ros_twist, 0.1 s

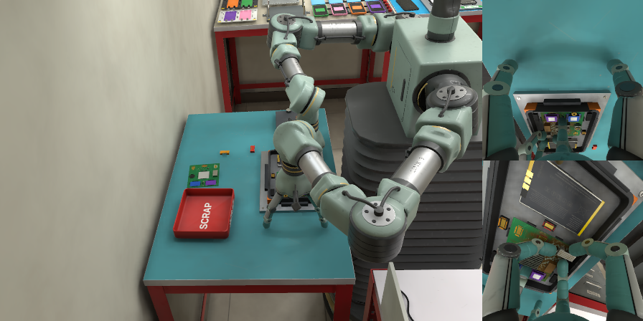R 351 109 24, 0 0 -100, -100 -1 0, 22, tips 0 -19 132, 17 10 132, -16 10 132. L 387 258 25, 1 -6 -100, 86 50 -2, 142, tips 0 82 147, 71 -41 147, -71 -41 147. Base. Camera 403 1055 825, 10 -78 -62, -99 -6 -9

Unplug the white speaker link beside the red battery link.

right_twist: {linear: {x: 0.000, y: 0.000, z: 0.000}, angular: {x: 0.00, y: 0.00, z: 0.00}}
right_gripper: {position: 0.014}
right_thumb: {thumb_x: 0.000, thumb_y: 0.026, thumb_z: 0.000}
right_index: {index_x: -0.020, index_y: -0.011, index_z: 0.000}
right_middle: {middle_x: 0.020, middle_y: -0.011, middle_z: 0.000}
left_twist: {linear: {x: 0.000, y: 0.000, z: 0.000}, angular: {x: 0.00, y: 0.00, z: 0.00}}
left_gripper: {position: 0.133}
left_thumb: {thumb_x: 0.000, thumb_y: 0.000, thumb_z: 0.000}
left_index: {index_x: 0.000, index_y: 0.000, index_z: 0.000}
left_middle: {middle_x: 0.000, middle_y: 0.000, middle_z: 0.000}
cmd_vel: {linear: {x: 0.000, y: 0.000}, angular: {z: 0.00}}
